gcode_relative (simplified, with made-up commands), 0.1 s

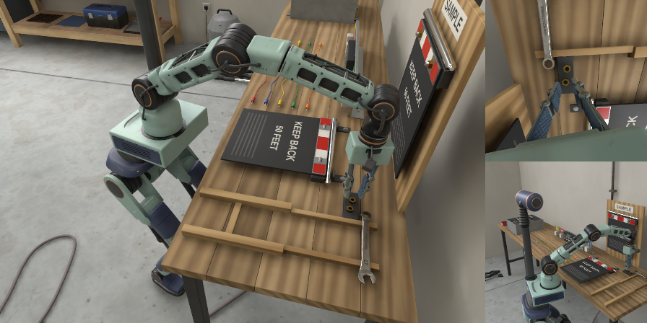R 672 8 62, -1 -1 -100, -91 -42 1, 27. Base. Camera 696 -689 750, -35 65 -67, 89 46 -1

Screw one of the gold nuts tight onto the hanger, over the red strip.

G91 G1 X0.1 Y-0.3 Z-5.5
